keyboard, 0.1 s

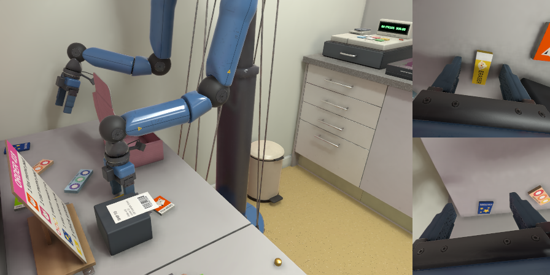R -576 477 1178, -33 91 -27, 63 0 -78, 94. L -249 594 755, -1 100 0, 69 1 -72, 67. Base. Camera 608, 0 46 89, 100 0 0

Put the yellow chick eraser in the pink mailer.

L> x40
